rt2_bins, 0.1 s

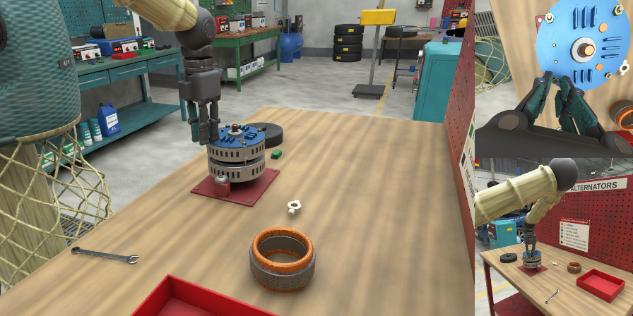R 651 -238 150, 1 0 -100, 73 -69 1, 17. Camera 802 -954 424, -10 90 -42, 100 9 -4

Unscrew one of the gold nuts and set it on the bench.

0 127 130 128 128 128 90 200
